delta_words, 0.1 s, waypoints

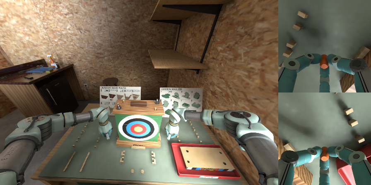R 233 660 424, 0 100 0, 47 0 -88, 10, tips 0 -14 146, 12 7 146, -10 5 146. L -242 662 430, 0 100 0, 55 0 84, 10, tips 0 13 146, 13 -7 146, -10 -6 146. Base. Camera 714, 0 53 85, 100 0 0

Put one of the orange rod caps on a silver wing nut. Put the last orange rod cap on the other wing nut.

R up 54 near 1 tipaway 0 close 10t500510495i486492492m514492492 L right 1 up 52 near 1 tipaway 0 close 10t500490495i487507492m513507492 B500500500
